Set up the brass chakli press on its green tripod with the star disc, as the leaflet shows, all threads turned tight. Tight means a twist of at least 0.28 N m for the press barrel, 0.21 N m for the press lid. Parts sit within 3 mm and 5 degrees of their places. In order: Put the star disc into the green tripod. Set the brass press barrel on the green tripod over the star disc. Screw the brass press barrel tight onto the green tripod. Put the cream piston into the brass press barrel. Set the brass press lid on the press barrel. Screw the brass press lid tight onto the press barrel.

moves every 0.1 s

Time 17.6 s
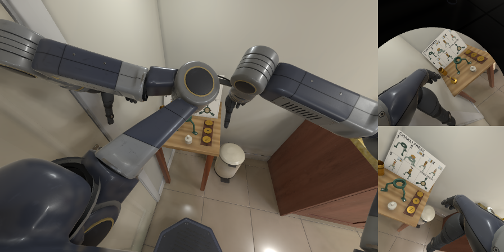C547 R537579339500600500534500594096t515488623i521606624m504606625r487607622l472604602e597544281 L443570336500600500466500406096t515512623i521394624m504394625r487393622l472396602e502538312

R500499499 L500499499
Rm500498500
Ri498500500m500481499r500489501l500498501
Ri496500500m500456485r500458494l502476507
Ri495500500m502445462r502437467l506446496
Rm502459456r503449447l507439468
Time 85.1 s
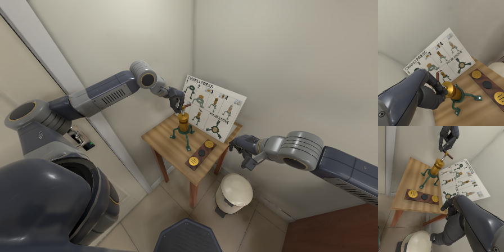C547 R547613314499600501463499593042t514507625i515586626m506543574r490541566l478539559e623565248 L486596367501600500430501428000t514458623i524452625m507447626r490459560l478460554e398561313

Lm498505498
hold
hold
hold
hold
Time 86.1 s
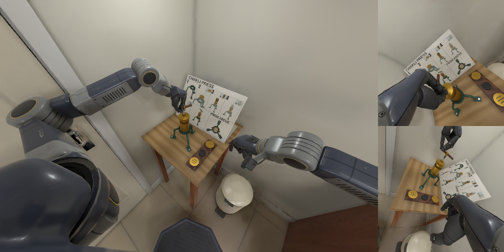C547 R547613314500600500463499593042t514507625i515586626m506543574r490541566l478539559e624565246 L489593364501600500430501428000t513458623i524452625m505449626r490459560l478460555e401559313

L490470487t500519502i503479503m501484501r500500502l501501503
L481472478t500527501i502471501m500474500l500501504
L473479472t500522501i502475500m500478500r500500502l500501504
L473487472499500501500i499484498m500487499r500500502l500500502e480497474
L477494475i498493498r500500502l500500501
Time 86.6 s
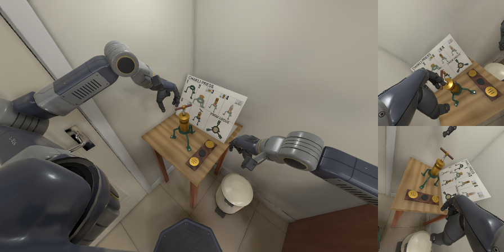C547 R547613314500600501463499593042t514507625i515586626m506543574r490541566l478539559e624565247 L478581354501600500431501428047t514485624i526422627m506423626r490459563l479461559e392554303

L484497482t501501500m500498500r500500502
L491499488i499500499m500499500
L496500494r500501501
Lr500501501
L500499499
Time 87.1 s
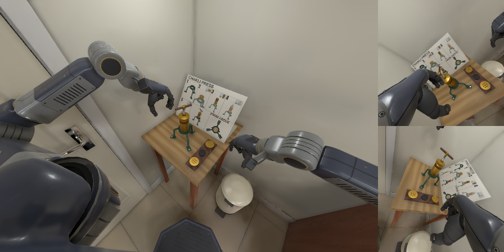C547 R547613314500600500463499593042t514507625i515586626m506543574r490541566l478539559e624564247 L473580348500600499431500428050t515486624i524420626m506421625r490459566l478461559e389555297

hold
hold
hold
hold
hold
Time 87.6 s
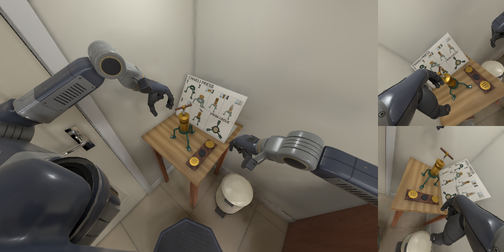C547 R547613314500600501463499593042t514507625i515586626m506543574r490541566l478539559e624564247 L473580348500600499430500428050t515486624i524420626m506421625r490460566l478461559e389555297

hold
hold
hold
hold
hold
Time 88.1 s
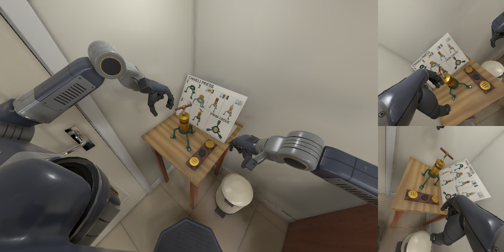C547 R547613314500600501463499593042t514507625i515586626m506543574r490541566l478539559e624564247 L473580348500600499430500428050t515486624i524420626m506421625r490460566l478461559e389555297

done
